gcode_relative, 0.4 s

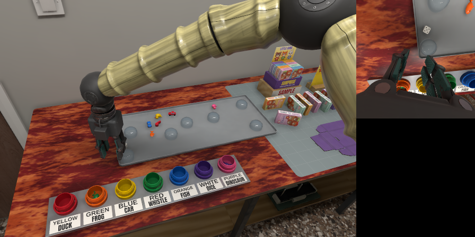R 762 150 78, 0 0 -100, -46 -89 1, 41. Camera 238 147 647, 70 -29 -66, -35 -94 3

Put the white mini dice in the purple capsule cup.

G91 G1 X63.4 Y-41.4 Z-2.4 A0.1 B0.1 C-5.3 S41.0
